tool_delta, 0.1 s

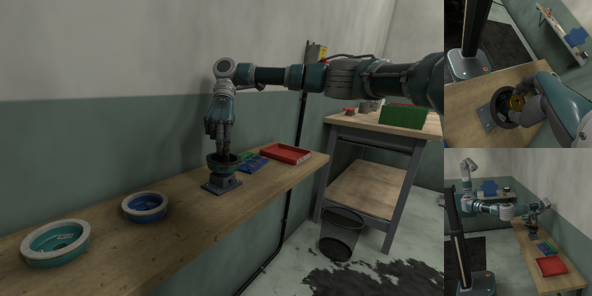R 17 196 609, 2 100 0, -14 0 -99, 30, tips 14 23 124, 24 68 125, 6 68 125, -11 43 56, -22 41 51. Base. Camera 1165, 2 31 95, 100 -5 0

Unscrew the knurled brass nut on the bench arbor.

R500500501500501521504t500499500i500503500m500503500r500500500l501500501 B500500500
